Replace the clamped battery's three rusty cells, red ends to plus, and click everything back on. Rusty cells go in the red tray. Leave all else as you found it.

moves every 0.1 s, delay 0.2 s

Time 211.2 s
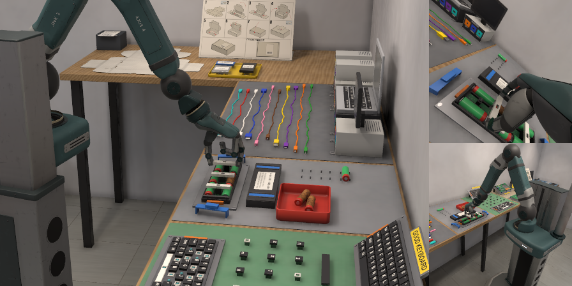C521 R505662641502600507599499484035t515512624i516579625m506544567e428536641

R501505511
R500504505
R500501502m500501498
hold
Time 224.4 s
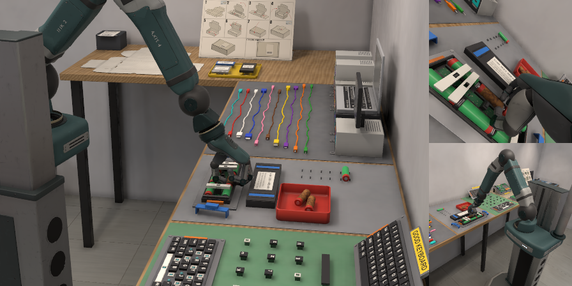C521 R507673621486599499598514484006t517531607i518560605m506544574e438544633

Rt503522487i503484493m500500497
Rt504524485i504482491m500500497
Rm500500497
R497510501m500500497
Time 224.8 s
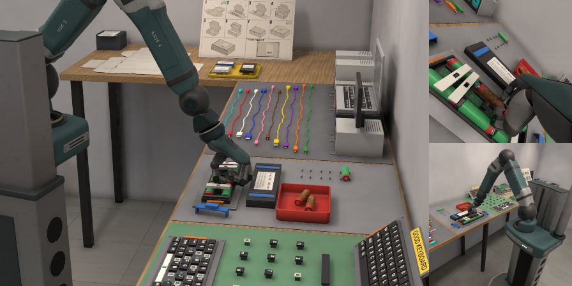C521 R508673621486599499598514484006t517531607i519560605m506544572e439544633

Rm500500497
hold
Rm500500497
hold
R497509501
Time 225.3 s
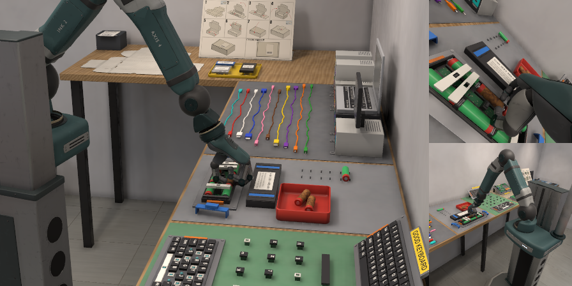C521 R507673621486599499598514484005t517532607i518560605m506544568e438544633

R497506501m500500497
R497502501
R498499501
R498495500m500501499
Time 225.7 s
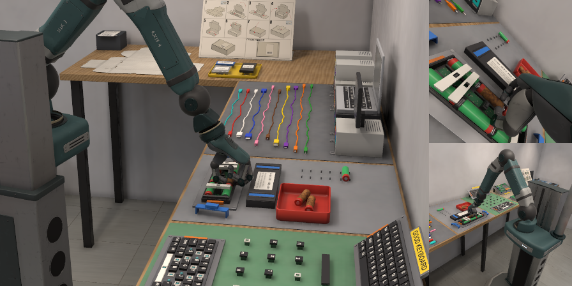C521 R507673621485599499598514484005t517532607i518560605m507544565e438543633

R498491500
R498489500
R499492500t503524483i504482489
hold
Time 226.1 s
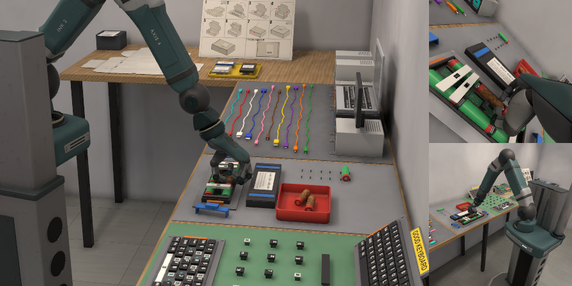C521 R507671621485599499598515485005t518532608i518560606m506544563e437542633

hold
R500500499
hold
Rt502524484i503483490
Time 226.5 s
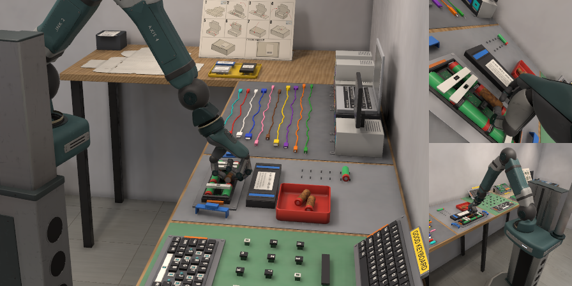C521 R507669621485599499598515485005t518532608i518559606m506545563e435541634

Rt501513493i502492496
R500501500t500499500i499500500
R501503504t500497499i499502500
R502505510501500500500t500496500i499504500
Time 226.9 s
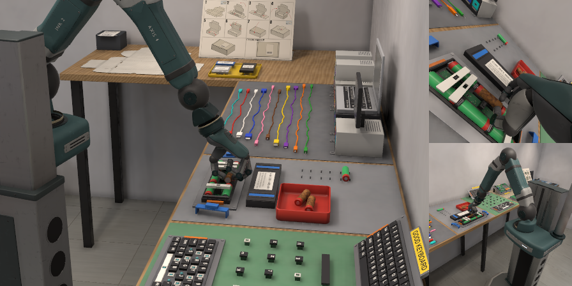C521 R507669621485599499598514484005t518532609i520559606m506545563e435541634

R502507511
R501510506t500498500i500503501m500499504
R500509502t499500499i499502502m500500506
R500505501500500500500m500500506
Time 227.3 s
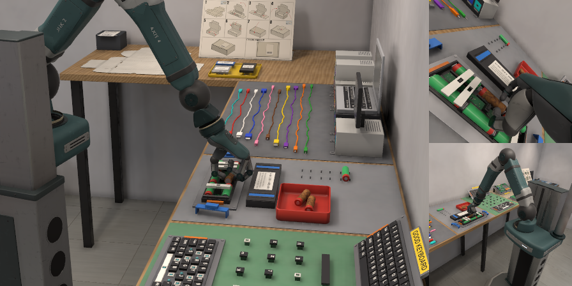C521 R507671624485599500598515485010t518528608i518562606m506545563e437542634

Rt499501499i499502502m500500506
hold
Rt500502499i499502503m500499505
Rt500506499i500498502
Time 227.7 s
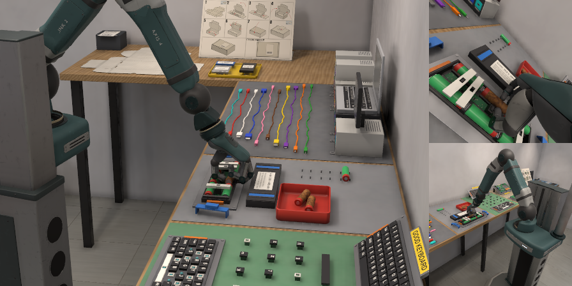C521 R508672624486599500598514485010t517528607i518563606m507544570e438543634

hold
Rt500500499i500497502
Rt501500499i500501501
Rt501509495i501493497m500501498
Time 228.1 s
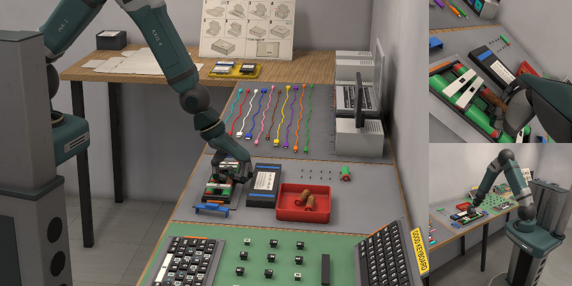C521 R508672624486599500598514485006t517531607i518562606m507543574e438543634

Rt502519491i503486493m500500497
Rt503523487i504481489m500500497
Rt503521489m500500497
Ri502480489m500500497
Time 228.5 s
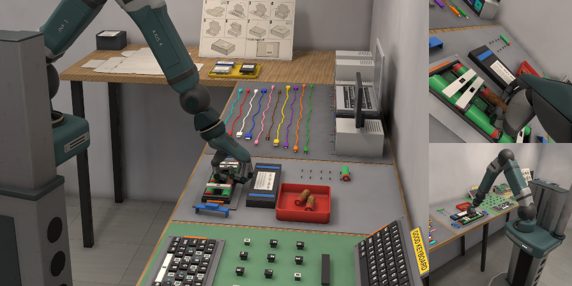C521 R508673624486599500598514485004t518534605i520561606m507543572e438543634

R499502500m500500497
R499501499m500500497
R499500499m500500497
R499496499t504520488i505480487m500500497
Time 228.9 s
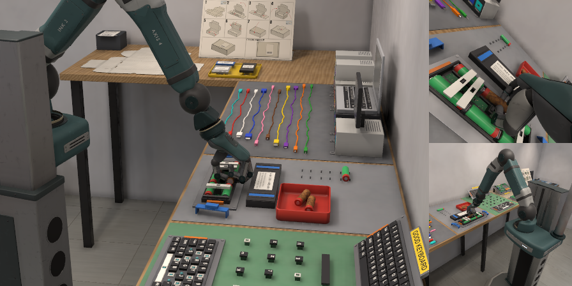C521 R508672625486599500598514485003t517534605i518561607m507543569e438543635

R499490499
R499479499i505480486m500500497
R500470498
R504465495500501499500
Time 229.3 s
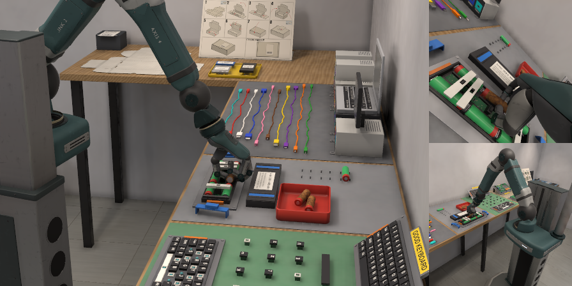C521 R507670625485599500598515485003t518535606i518561607m507543565e435541635

R510464488500502498500m500501499
R520472478499504497500
R529485469499505495500
R535496463499506494500
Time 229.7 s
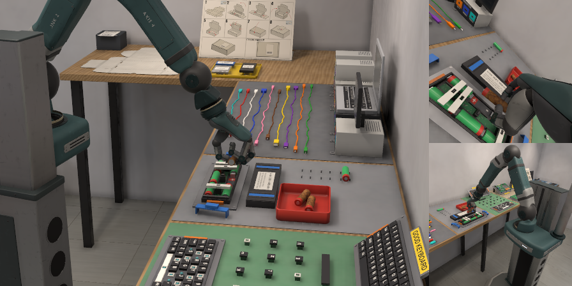C521 R509657623487599500598513484003t518535606i518561607m507544563e428537636

R538498461498506493500
R537498460498505493500
R536499460497505493500
R537500460497505493500
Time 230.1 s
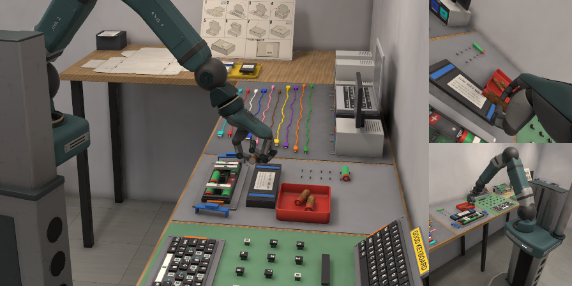C521 R525653607495600499597504475003t518535606i518561607m507544563e436542629

R537500460497505493500t502519489i505479485m500501500
R533504464498504493500
R526513472498503494500
R516518482498502496500
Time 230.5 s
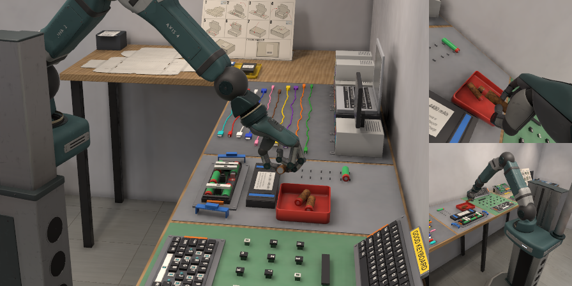C521 R540653591504600496595495468003t518535606i518561607m507545563e444551623

R507518491
R502511498
R500505500
hold
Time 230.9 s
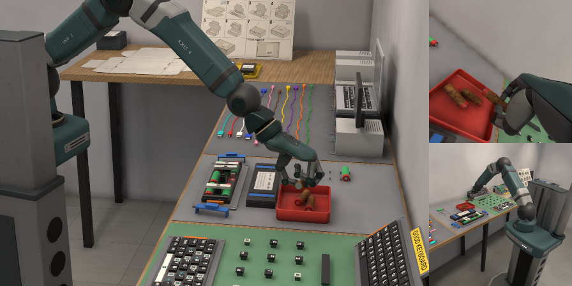C521 R546659584508600494594491466003t518535606i518561607m507545563e449557620

hold
R500501500
R500505501
R500510501
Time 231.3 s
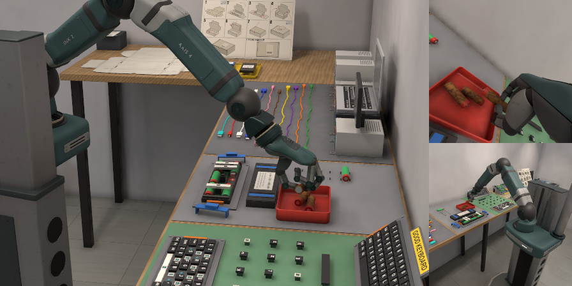C521 R546660584508599494594490466003t518535606i518561607m507545563e449557620

R500516500
R500520500
R500521500
R499521501t501519490i505479484
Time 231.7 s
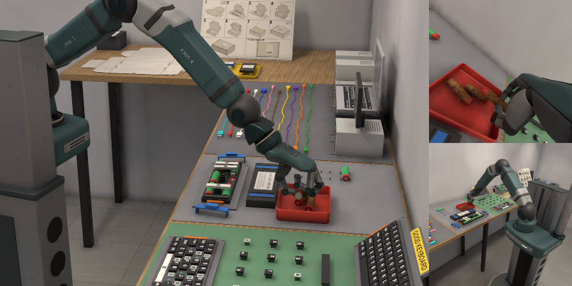C521 R546666584508599494594490466003t518535606i518561607m507545563e451560619

R500518500
R500515500
R500508500
hold
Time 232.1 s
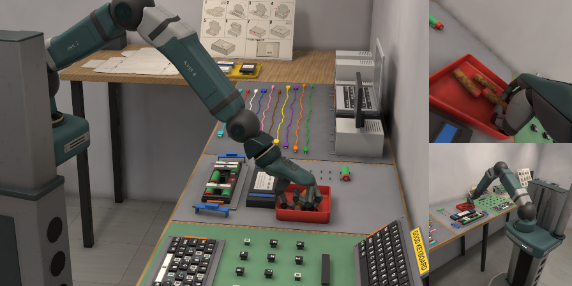C521 R546674584508599494594490466004t518535606i518561607m507545563e454564618

hold
hold
hold
hold
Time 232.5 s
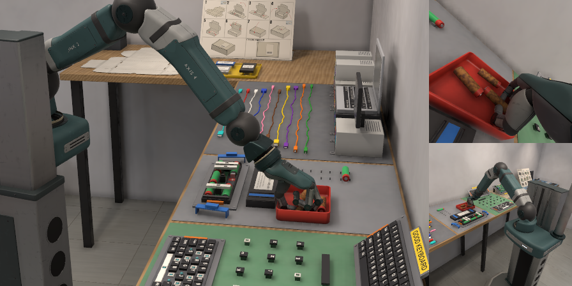C521 R546674585508599494594490466004t518534606i518561607m507545563e454564618

hold
hold
hold
hold
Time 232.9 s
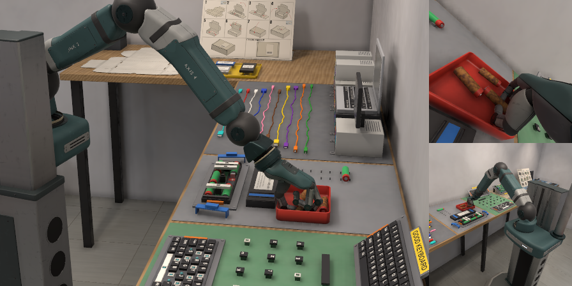C521 R546674585508599494594490466004t518534606i518561607m507545563e454564618

hold
hold
Rt501518491i505479483
hold
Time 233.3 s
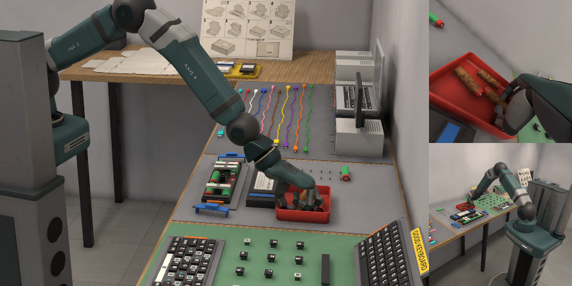C521 R546674585508599494594490466004t518534606i518561607m507545563e454564618

hold
hold
hold
hold
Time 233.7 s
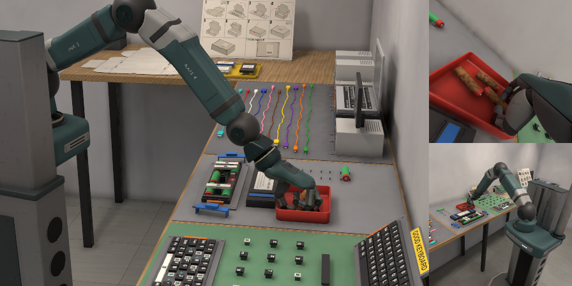C521 R546674585508599494594490466004t518534606i518561607m507545563e454564618

hold
hold
hold
hold
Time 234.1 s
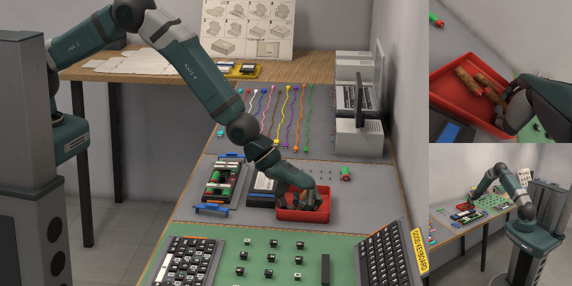C521 R546674585508599494594490466004t518534606i518561607m507545563e454564618

Rt500510496i502488492
R500499499t500500499i500499500
Rt500498500i500502500
R500497499t500496501i500504500
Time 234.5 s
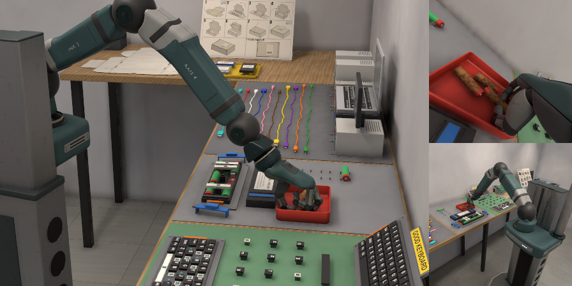C521 R546674585508599494594490466004t518534606i518561607m507545563e454564618

R500493500
R500486501t500497500
R502472503500500500500m500499505
R505461507501499500500t500499499i500501500m500498507
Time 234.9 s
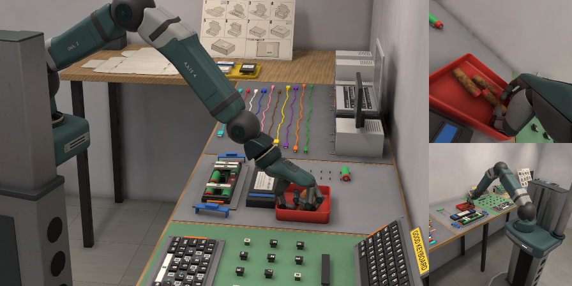C521 R546672584508599494594490466010t518530607i518565607m507545563e453564618

R513462520501497501500m500498507
R521472533502496501500t499499500m500500506
R528486543503495501500m500500505
R532495548504495502500
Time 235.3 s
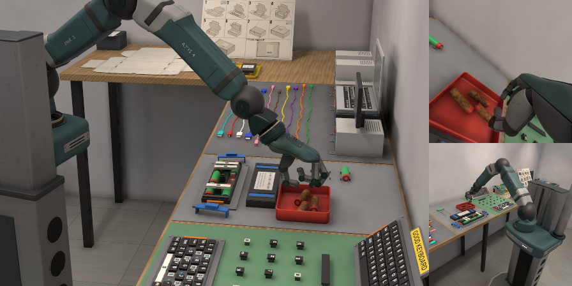C521 R551657592508600496595491470011t518529606i518566607m507543571e450557623

R533500550504495502500
R533501551504495502500
R533500552504495502500
R533500552503495502500
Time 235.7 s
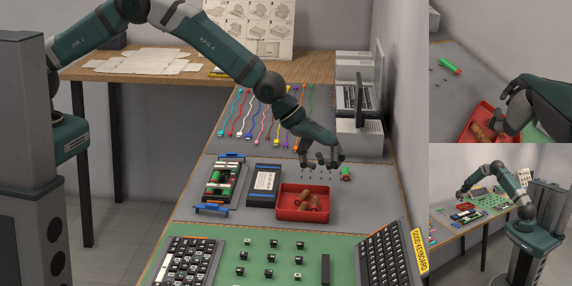C521 R562656609505600501597495475011t517528606i518566607m507543574e455561628

R532500550503495501500
R531502548503496501500
R525511540503497501500
R517521529502498501500
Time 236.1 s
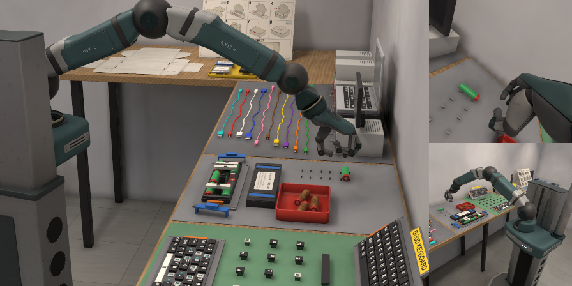C521 R576656629502600506598499482011t517528606i518566607m507543574e462571635

R509523516
R504518507
R501510501
R500504500
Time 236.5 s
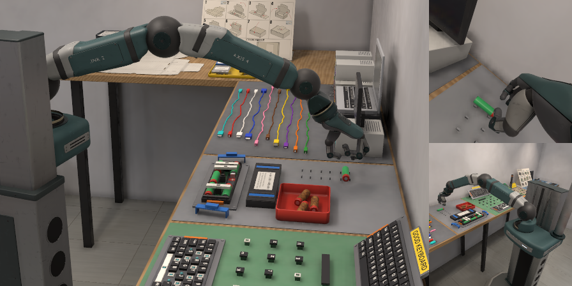C521 R582664640500600508599501484011t517528606i518566607m507543574e468583640

hold
hold
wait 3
R500499499
hold
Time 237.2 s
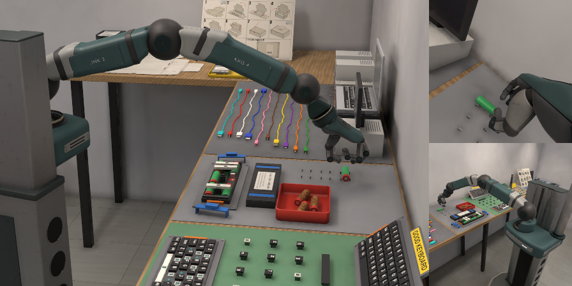C521 R582666640501600508599501484011t517528606i518566607m507543574e469585640

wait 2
R500506499
R501513499
R501518499
R501518499
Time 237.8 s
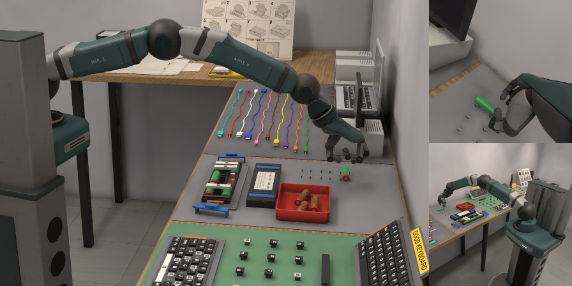C521 R582667639501600508599501484011t517528606i518566607m507543574e469586640

R499517500
R499514500
R500508500
hold
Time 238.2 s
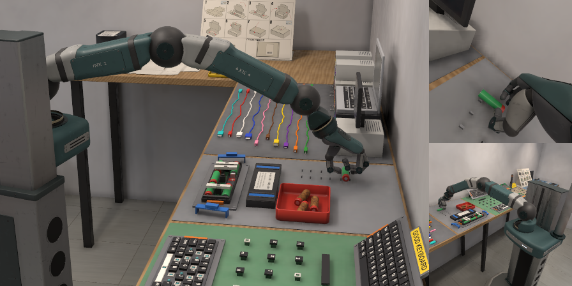C521 R582674639501600508599501484011t517528606i518566607m507543574e470590640

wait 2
Rt501505500i500496501
hold
Rt500502500i500496500
Rt501508496i501492496m500500499
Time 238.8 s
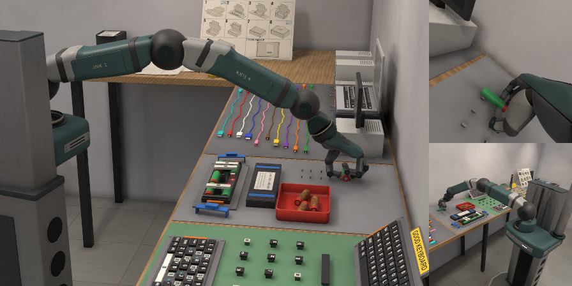C521 R582676639501600508599501484011t517528606i518565607m507543574e471591640

Rt502517491i503484490m500500497
Rt503524486i505478485
Rm500500497
Rt503525486i505477485m500500497
Rm500500497
Rm500500497
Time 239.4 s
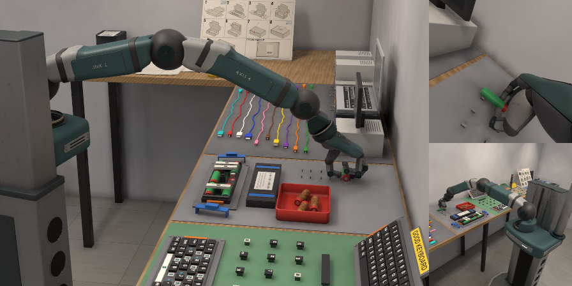C521 R582675639501600508599501484010t517529607i517565608m507543571e471591640

hold
R500500501m500500497
R500500502
hold
Rm500501497
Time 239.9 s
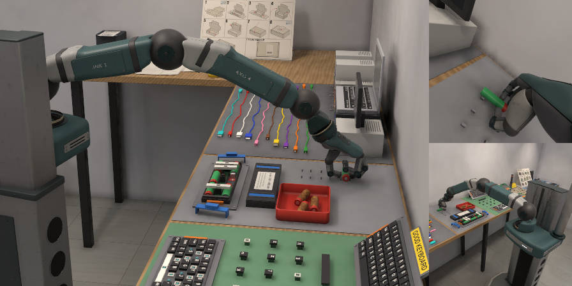C521 R582675639501600508599501484010t517529607i518565609m507544566e471591640

hold
hold
R500500503500499500500
R501500504
hold
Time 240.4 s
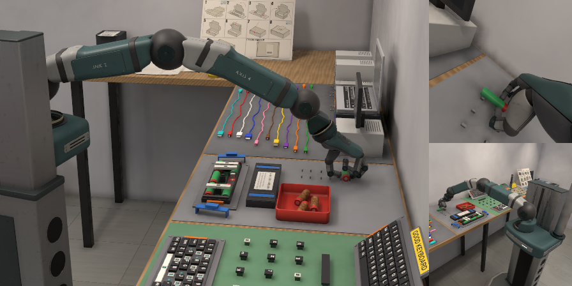C521 R582675639501600508599501484010t517529607i518565609m507545563e471591640

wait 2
R500500503t501513494i502487493
Rt501500500i500499500
Rt500498500i500502500
hold
